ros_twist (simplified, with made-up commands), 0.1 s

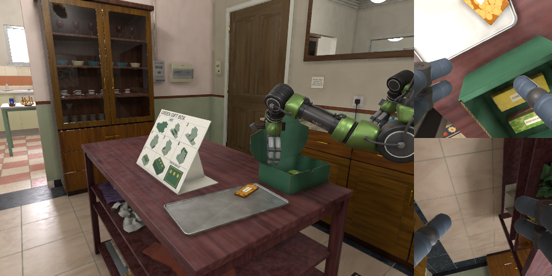R 436 -251 200, 35 17 -92, -6 98 16, 60, tips 0 -39 145, 12 38 147, -12 38 146. L 514 337 140, 0 -1 -100, 80 -60 0, 58, tips 0 38 145, 12 -37 146, -12 -37 146. Base. Camera -120 1032 431, 82 -53 -24, -54 -84 1

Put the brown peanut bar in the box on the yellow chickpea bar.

right_twist: {linear: {x: 0.000, y: 0.000, z: 0.000}, angular: {x: 0.00, y: 0.00, z: 0.00}}
right_gripper: {position: 0.060}
right_thumb: {thumb_x: 0.000, thumb_y: 0.000, thumb_z: 0.000}
right_index: {index_x: 0.000, index_y: 0.000, index_z: 0.000}
right_middle: {middle_x: 0.000, middle_y: 0.000, middle_z: 0.000}
left_twist: {linear: {x: 0.036, y: 0.148, z: -0.063}, angular: {x: 0.01, y: -0.01, z: 1.15}}
left_gripper: {position: 0.059}
left_thumb: {thumb_x: 0.000, thumb_y: 0.000, thumb_z: 0.000}
left_index: {index_x: 0.000, index_y: 0.000, index_z: 0.000}
left_middle: {middle_x: 0.000, middle_y: 0.000, middle_z: 0.000}
cmd_vel: {linear: {x: 0.000, y: 0.000}, angular: {z: 0.00}}
